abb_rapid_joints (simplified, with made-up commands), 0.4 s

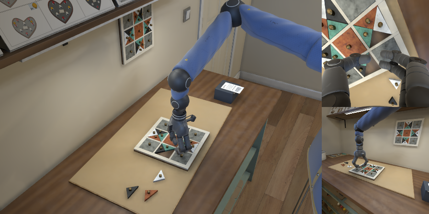R joints 98 40 -116 114 -69 -4 29, 670 -216 55, 1 -2 -100, -68 73 -3, 20, tips 0 -22 158, 15 21 160, -15 20 160. Torso joints 775. Base. Camera 445 764 1004, 24 -78 -58, -96 -29 -1
MoveAbsJ [98.0,40.2,-116.4,114.4,-69.4,-4.4,29.5], v10, fine, tool0;
g_MoveTo 20.4;
Set_thumb [0.0,-22.5,158.4];
Set_index [15.2,20.5,160.0];
Set_middle [-15.2,20.3,159.9];
Set_torso [774.9];
Set_base [0.0,0.0,0.0];

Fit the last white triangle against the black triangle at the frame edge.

MoveAbsJ [96.4,30.1,-113.7,108.9,-69.8,-1.7,35.5], v300, fine, tool0;
Set_thumb [0.0,-22.4,159.2];
Set_index [15.2,20.2,160.0];
Set_middle [-15.2,20.1,159.9];
